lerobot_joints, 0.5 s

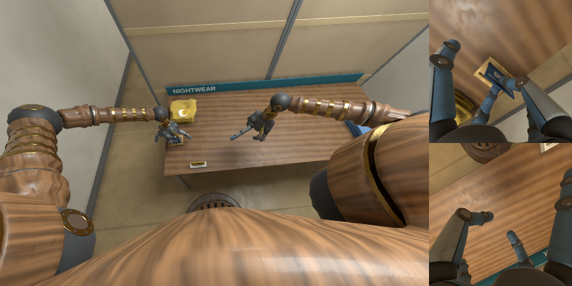R joints 77 80 -116 127 67 -65 40, 501 -307 229, 9 17 -98, 96 25 13, 50, tips 0 -35 179, 146 0 158, 0 35 179, -146 0 158. L joints 39 78 -126 95 71 -57 62, 616 198 82, 0 0 -100, -100 7 0, 0, tips 0 9 178, 116 0 176, 0 -9 178, -118 0 176. Torso joints 547. Base. Camera 100 -12 971, 44 -7 -89, -16 -99 0
{"right_j1.pos": 77.0, "right_j2.pos": 79.6, "right_j3.pos": -116.4, "right_j4.pos": 126.7, "right_j5.pos": 66.7, "right_j6.pos": -64.9, "right_j7.pos": 39.6, "right_grip.pos": 26, "right_thumb_x.pos": 0.0, "right_thumb_y.pos": -34.6, "right_thumb_z.pos": 179.3, "right_index_x.pos": 146.0, "right_index_y.pos": -0.1, "right_index_z.pos": 157.6, "right_middle_x.pos": 0.3, "right_middle_y.pos": 34.9, "right_middle_z.pos": 179.0, "right_ring_x.pos": -145.8, "right_ring_y.pos": 0.2, "right_ring_z.pos": 157.8, "left_j1.pos": 39.5, "left_j2.pos": 77.6, "left_j3.pos": -125.8, "left_j4.pos": 95.3, "left_j5.pos": 71.0, "left_j6.pos": -56.6, "left_j7.pos": 61.9, "left_grip.pos": 0, "left_thumb_x.pos": 0.0, "left_thumb_y.pos": 8.5, "left_thumb_z.pos": 178.1, "left_index_x.pos": 116.3, "left_index_y.pos": 0.0, "left_index_z.pos": 176.3, "left_middle_x.pos": 0.0, "left_middle_y.pos": -9.2, "left_middle_z.pos": 178.5, "left_ring_x.pos": -117.6, "left_ring_y.pos": 0.0, "left_ring_z.pos": 176.0, "t1.pos": 547.0, "forward.pos": 0.0, "left.pos": 0.0, "turn_left.pos": 0.0}

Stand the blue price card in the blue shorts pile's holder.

{"right_j1.pos": 77.0, "right_j2.pos": 79.6, "right_j3.pos": -116.4, "right_j4.pos": 126.7, "right_j5.pos": 66.7, "right_j6.pos": -64.9, "right_j7.pos": 39.6, "right_grip.pos": 26, "right_thumb_x.pos": 0.0, "right_thumb_y.pos": -34.7, "right_thumb_z.pos": 179.3, "right_index_x.pos": 145.9, "right_index_y.pos": -0.1, "right_index_z.pos": 157.7, "right_middle_x.pos": 0.3, "right_middle_y.pos": 35.0, "right_middle_z.pos": 179.0, "right_ring_x.pos": -146.0, "right_ring_y.pos": 0.3, "right_ring_z.pos": 157.6, "left_j1.pos": 40.4, "left_j2.pos": 79.3, "left_j3.pos": -124.4, "left_j4.pos": 97.9, "left_j5.pos": 71.9, "left_j6.pos": -58.3, "left_j7.pos": 62.2, "left_grip.pos": 0, "left_thumb_x.pos": 0.0, "left_thumb_y.pos": 1.5, "left_thumb_z.pos": 173.9, "left_index_x.pos": 116.2, "left_index_y.pos": 0.0, "left_index_z.pos": 176.3, "left_middle_x.pos": 0.0, "left_middle_y.pos": 2.1, "left_middle_z.pos": 171.4, "left_ring_x.pos": -116.9, "left_ring_y.pos": 0.0, "left_ring_z.pos": 176.3, "t1.pos": 546.9, "forward.pos": 0.0, "left.pos": -0.1, "turn_left.pos": 0.0}
